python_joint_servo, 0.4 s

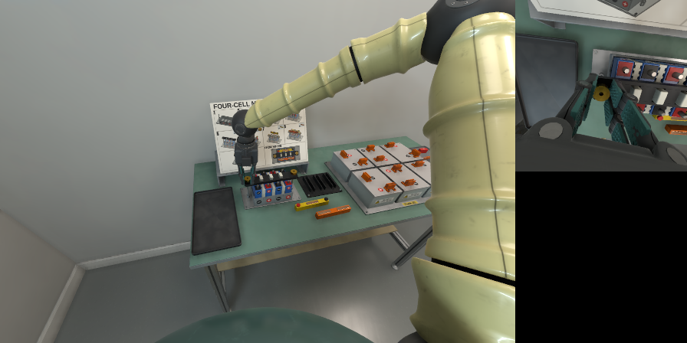R joints 130 23 43 110 -59 -55 68, 687 -61 124, 0 0 -100, -12 -99 0, 23. Torso joints 620. Base. Camera 134 -14 627, 75 -12 -65, -16 -99 0
arm.servo_j([2.269, 0.405, 0.751, 1.914, -1.032, -0.967, 1.189])
arm.gripper.move(0.023)
torso.move(0.620)
base.move(0.000, 0.000, 0.000)

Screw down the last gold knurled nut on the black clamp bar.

arm.servo_j([2.365, 0.295, 0.607, 1.916, -0.863, -0.854, 1.956])
arm.gripper.move(0.000)
